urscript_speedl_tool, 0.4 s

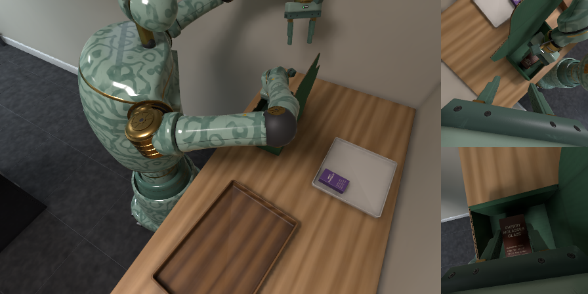R 201 732 736, 22 90 37, 85 0 -52, 49. L 262 520 843, 2 93 -37, -100 0 -7, 60. Base. Camera 794, -3 81 59, 100 4 0

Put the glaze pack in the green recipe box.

speedl(in_tool([-0.010, 0.000, 0.021, 0.01, 0.00, -0.02]), a=5) # right
rq_move(113) # right
speedl(in_tool([0.000, 0.000, 0.000, 0.00, 0.00, 0.00]), a=5) # left
rq_move(117) # left
set_base([0.000, 0.000, 0.000])
